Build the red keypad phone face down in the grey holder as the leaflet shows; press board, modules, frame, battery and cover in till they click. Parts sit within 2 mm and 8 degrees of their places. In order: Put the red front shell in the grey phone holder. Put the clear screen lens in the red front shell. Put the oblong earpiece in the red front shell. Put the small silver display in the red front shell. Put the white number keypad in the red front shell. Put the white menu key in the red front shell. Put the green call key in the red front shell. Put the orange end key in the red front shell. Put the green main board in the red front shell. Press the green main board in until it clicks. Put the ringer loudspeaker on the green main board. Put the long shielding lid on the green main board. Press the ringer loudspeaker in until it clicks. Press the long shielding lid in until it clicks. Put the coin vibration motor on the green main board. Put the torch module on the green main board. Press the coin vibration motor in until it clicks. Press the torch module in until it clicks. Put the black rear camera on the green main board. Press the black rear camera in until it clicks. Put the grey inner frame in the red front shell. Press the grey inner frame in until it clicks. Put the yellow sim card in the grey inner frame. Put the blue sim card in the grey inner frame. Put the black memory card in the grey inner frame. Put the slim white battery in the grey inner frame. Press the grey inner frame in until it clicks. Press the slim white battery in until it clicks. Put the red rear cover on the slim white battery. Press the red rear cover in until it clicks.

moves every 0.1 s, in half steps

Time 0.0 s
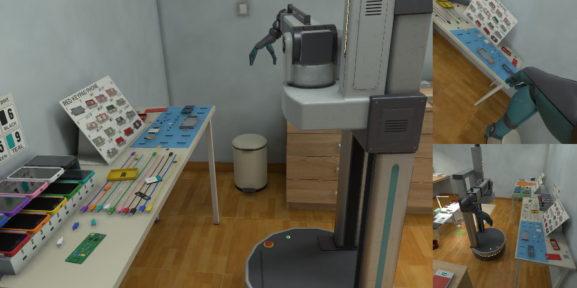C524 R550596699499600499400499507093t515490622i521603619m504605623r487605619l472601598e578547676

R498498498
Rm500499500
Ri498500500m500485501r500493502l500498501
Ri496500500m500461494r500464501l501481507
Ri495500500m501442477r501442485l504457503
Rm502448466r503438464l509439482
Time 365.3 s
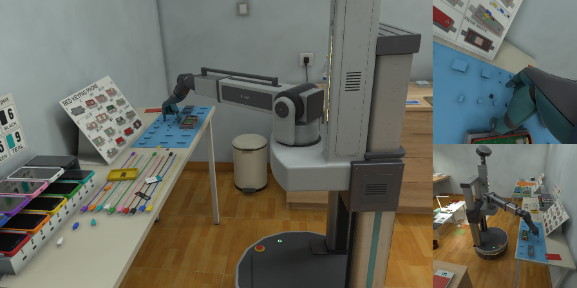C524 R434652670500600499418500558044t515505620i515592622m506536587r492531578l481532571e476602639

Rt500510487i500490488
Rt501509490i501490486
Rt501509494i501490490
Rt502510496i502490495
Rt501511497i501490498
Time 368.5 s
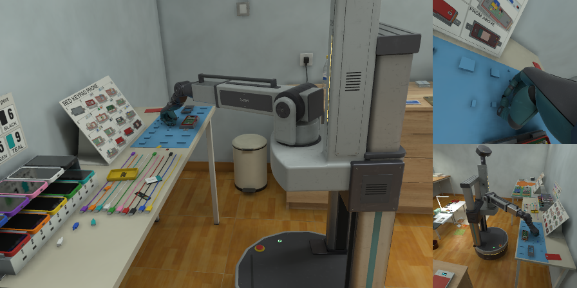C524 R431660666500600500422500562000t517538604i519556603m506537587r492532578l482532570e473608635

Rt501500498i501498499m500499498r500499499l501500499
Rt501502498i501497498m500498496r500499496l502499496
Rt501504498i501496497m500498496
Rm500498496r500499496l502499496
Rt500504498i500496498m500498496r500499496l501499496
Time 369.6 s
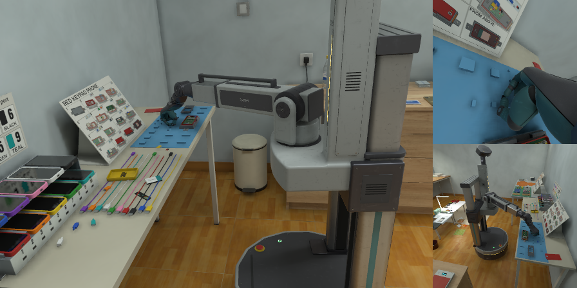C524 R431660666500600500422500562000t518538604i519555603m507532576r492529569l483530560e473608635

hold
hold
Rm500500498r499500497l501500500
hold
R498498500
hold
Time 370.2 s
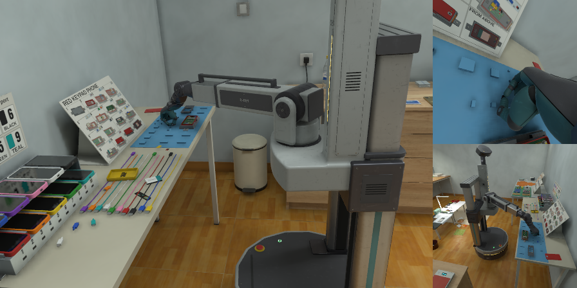C524 R431659666500600500422500562000t518538604i519555603m507532573r492529566l483531558e473608635

hold
R500498498
hold
hold
hold
R498498500
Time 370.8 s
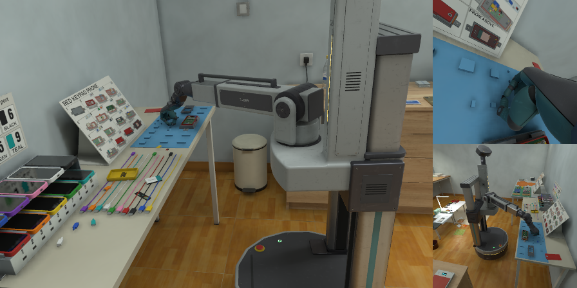C524 R431659666500600500422500562000t518538604i519555603m507532573r492529566l483531558e473608635

R498496500
R498492500
R500488500
R500482500
R498478500
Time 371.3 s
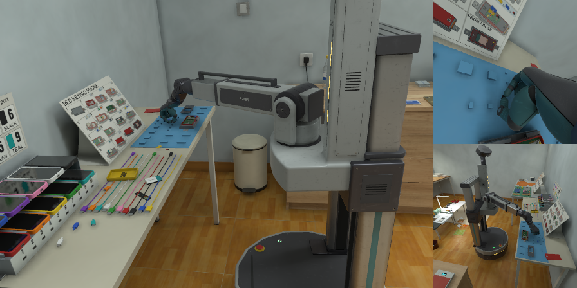C524 R431655666500600500422500562000t518538604i519555603m507532573r492529566l483531558e473605635

R498486498
hold
hold
hold
R493496493507496493500t500505497i501497499r500501498
R485492485513490485500
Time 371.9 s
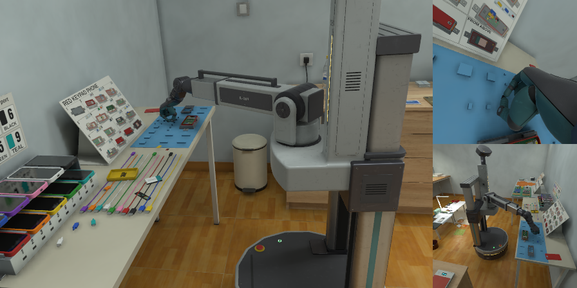C524 R430654666502600502421500561000t518538604i519555603m507532573r492529566l483531558e472603634

R477490478519486482500
R475490476523484479500
R475490474525484479500
R477492474525484479500
R477492474525482481500
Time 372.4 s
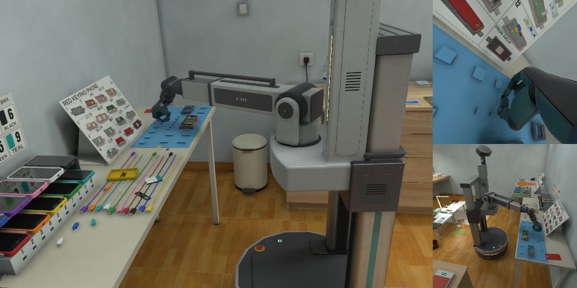C524 R425651660518595524413504550000t517539604i520556604m507532573r492529565l483531558e462601623

R477492474525482483500
R476494472527482483500
R476498470527482483500
R476504468528482485500
R476508468528482487500
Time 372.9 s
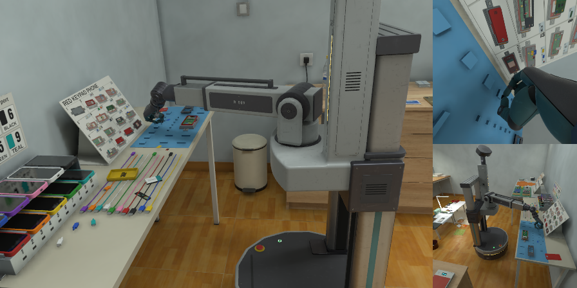C524 R419650653526582551407508536000t517539603i520556604m507532573r492529565l483531558e455604609

R475514466528482488500
R475516466526482489500
R475516466526482489500
R478516468527482491500
R483514475521486494500
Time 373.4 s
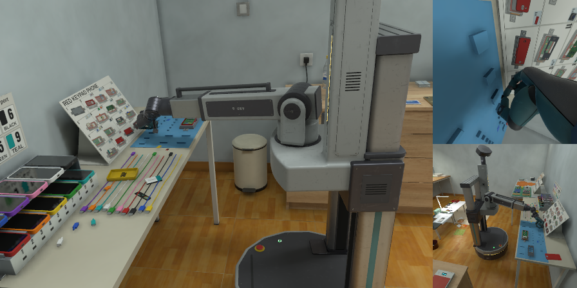C524 R413653645523563575403510522000t517539603i520556604m507532573r492529565l483531558e451613595

R489510484513490495500
R493504493506494497500
R497502496502498500500i500496497
hold
hold
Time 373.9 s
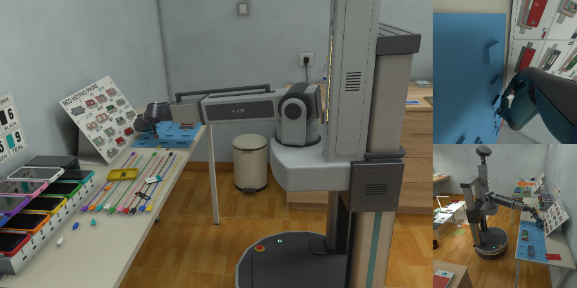C524 R411654643520557580402510518000t517539604i519556604m507532573r492529565l483531558e451616591

hold
hold
R498500502
R500502502
R500502502
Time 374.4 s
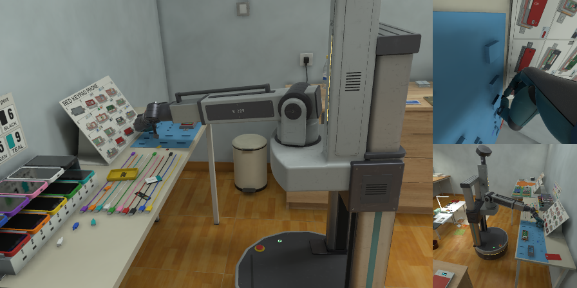C524 R411654643520557579402510518000t517539604i519555603m507532573r492529565l483531558e451616592

hold
hold
R501508504
R501514506
R501516508
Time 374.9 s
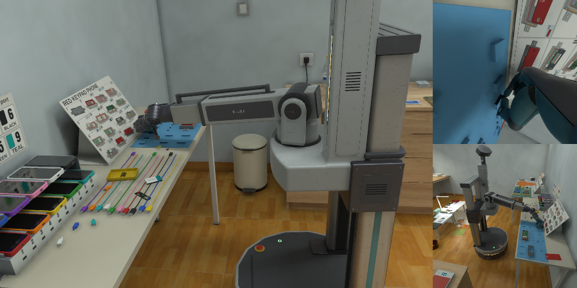C524 R412656644521557580402511518000t517538604i519556603m507532573r492529565l483531558e451618592

R501514508
R499508506
R499504504
hold
hold
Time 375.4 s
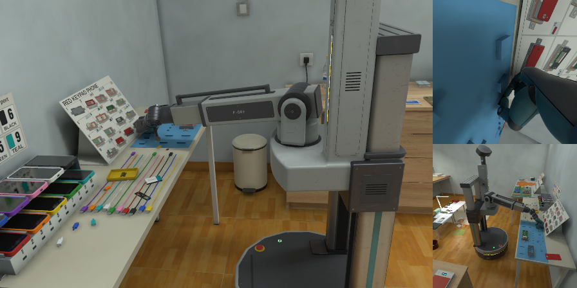C524 R412658645520557580402510518000t517538604i519556603m507532573r492529565l483531558e452619593

Rt501504498i501497498l500500501
Rt500501499i500499499r500500499l500500501
Rt500499500i500501500r500500501l501500500
Rr500500501l501500500
Rt500498500r500500499
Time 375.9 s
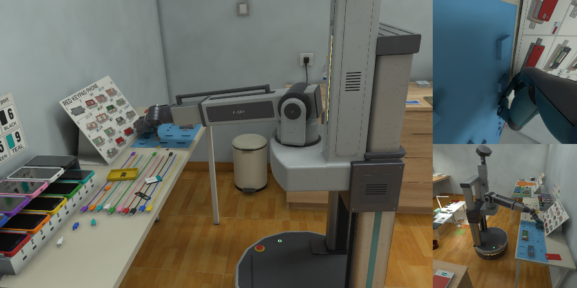C524 R412658645520557579402510518000t517538604i519556603m507532573r492529566l483530558e452620593

Rt500496500i499504501m500501503r500500503l500500503
Rt500493500i499507501r499500503l500501505
Rt500495500i499507501m500502510l500500505
Rm500502509r499500506l500501508
Rm500503506r500500506
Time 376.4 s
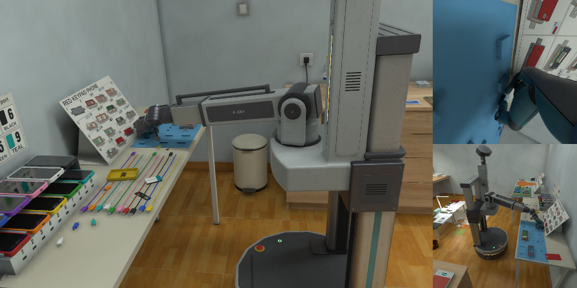C524 R412658645520557579402510518003t517531604i518564605m507534582r492530573l482531565e452620593

Rm500501503
Rm499501503r500501503l500502504
Rl500501502
Rm500501503r500501502l500501502
Rm500501502
R500498500
R500496498
R497494496
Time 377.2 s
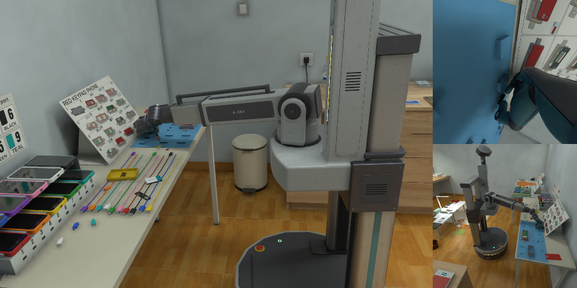C524 R412657645520557579402510518004t517531603i518564605m506536587r492531578l482532570e452619593

R497490496
R500480498494502501500
R500470498488502502500
R501476504479502506500
R502486510469502510500
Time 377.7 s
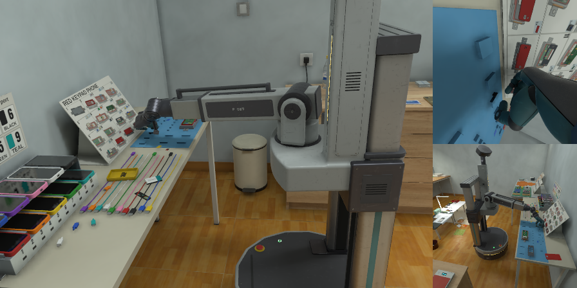C524 R412652644520565574402510518004t517531603i518564605m506536587r492531578l482532570e452612595

R502490512465504511500
R502488512463504511500
R502490512463502511500
R502490512463502511500
R504492511463502511500
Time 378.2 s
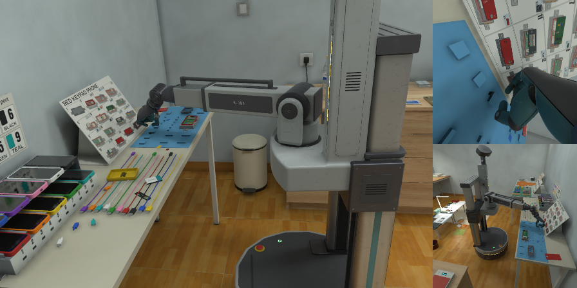C524 R413650646514587547402506518004t517531603i518564605m506536587r492531578l482532570e455603609

R502490512465502511500
R502492512465502511500
R504494511463502511500
R504492511463502511500
R502492512467502508500
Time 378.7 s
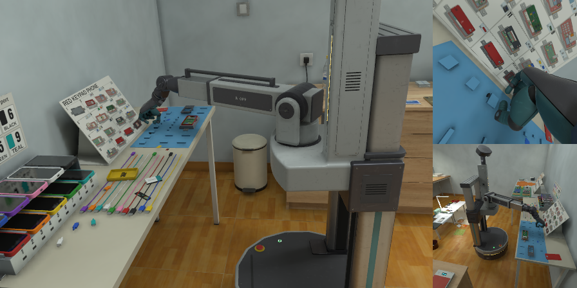C524 R413648648505599515402502518004t517531603i518564605m506536587r492531578l482532570e459598624

R502494510473500507500
R501496506481500506500
R500498502491500504500
R500500500496500501500
R498502500
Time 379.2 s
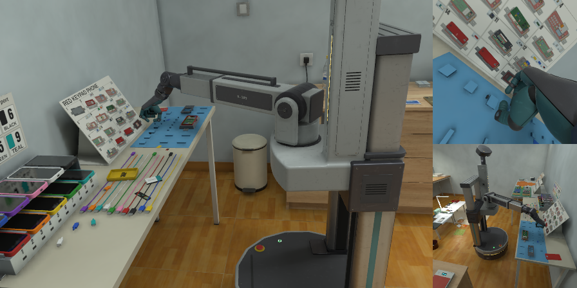C524 R414647649500600500402500518004t517531603i518564605m506536587r492531578l482532570e461598632

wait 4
R498500498
hold
hold
hold
Rt504502502i499503502m500500501
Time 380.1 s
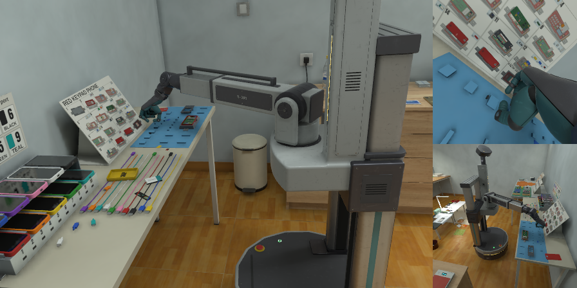C524 R413647649500600500402500518004t517531603i518564605m506536587r492531578l482532570e460598632

Rt524513503i498522508m499510516r499501505l500501502
Rt542530497i498548505m497547536r496524531l497507514
Rt543546484i506561494m496586527r492571538l487537532
Rt524554472i507553481m498595500r492598515l480572520
Rt501547469i508530483m502568480r495587486l482578497
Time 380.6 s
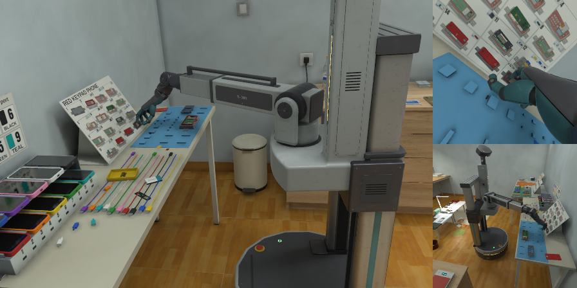C524 R413647649500600500402500518031t568574594i521626605m502614621r484592619l472565601e460598632

Ri506512490m502534478r498548476l489550485
Rt494512490i504502498m502509492
Rt496499504i503494506m501485510r500496503l500501498
Rt493488514i503485513m501432518r503455523l502481512
Rt483482519i503481515m501396489r506407508l510443513
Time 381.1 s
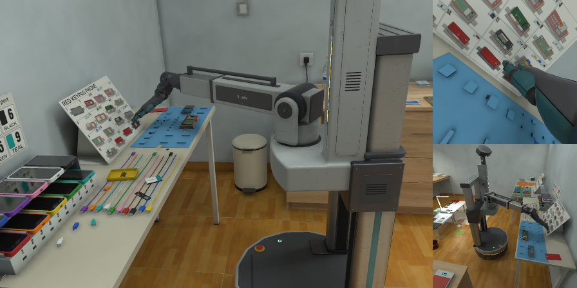C524 R413647649500600500402500518014t558599579i528632601m504623617r483628605l461611590e460598632

Rt477481516i502480514m501408463r508399470l517423490
Rt481487508r508431450l516435469
Rt488493502i500492505l513466466
Rt496497500i499496502m500496491l507491483
Rt499498500m500498492r500499497l502499495
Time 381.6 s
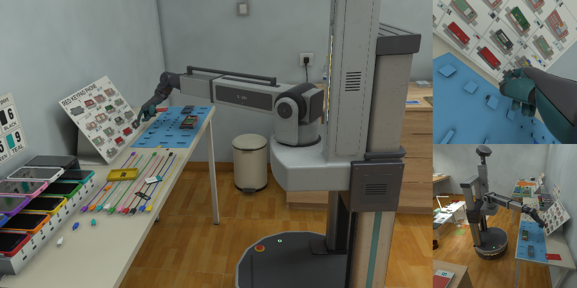C524 R413647649500600500402500518000t533579594i529611615m505531581r492527569l480529569e460598632

R510504498r500500499l501499497
R529512494500500502500
R545520491501500504500r500500499l501500497
R555524491501500504500t499500500l501500498
R552524494501500504500l501500498
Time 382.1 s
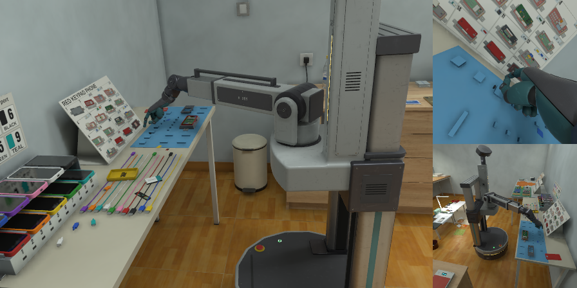C524 R422651647498600500402498518000t533578594i529610616m505529574r492526568l481529566e470602629

R538518495
R524512496
hold
hold
hold
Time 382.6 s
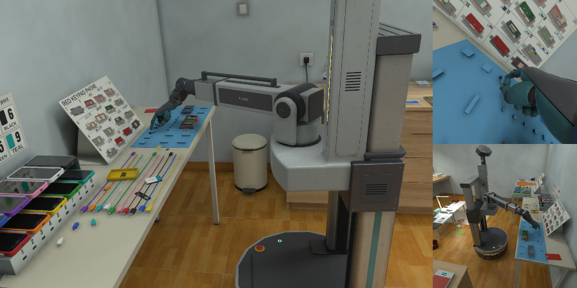C524 R428654646497600501402497518000t533578595i529610616m505529574r492526568l481528565e476604628

R496506499
R496510499
R496510499
R498508498
R498506498
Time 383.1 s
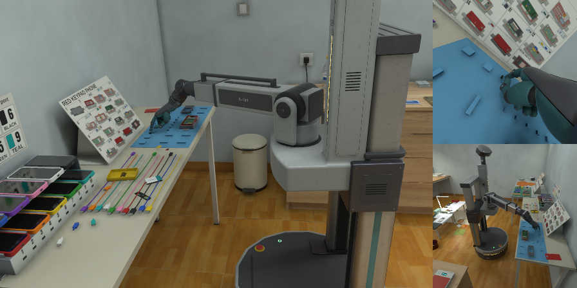C524 R428656646497600501402497518000t533578595i529610616m505529574r492526568l481528565e476606628

hold
R498500498
R499500496
R499500494
R497500494
